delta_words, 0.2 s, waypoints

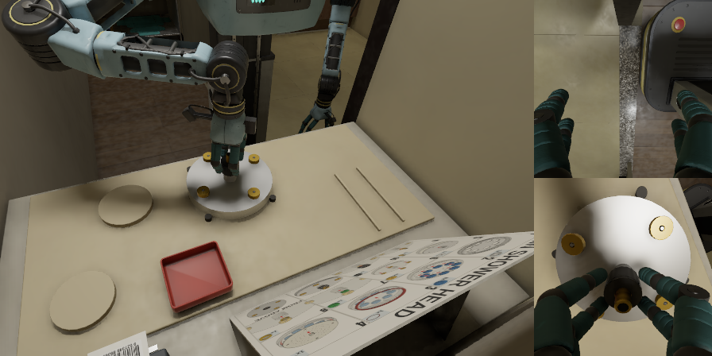R -45 468 482, 0 100 0, 14 0 99, 32, tips 18 -24 131, 19 24 131, -19 24 131, -19 -24 131. L 274 780 1021, 0 100 0, -91 0 -41, 112, tips 19 66 131, 19 -66 131, -19 -66 131, -19 66 131. Base. Camera 1358, 6 73 68, 100 -8 0

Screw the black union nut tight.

R up 1 ccw 37 close 1t500500500i500500500m500499500r500500500 L right 0 B500500500
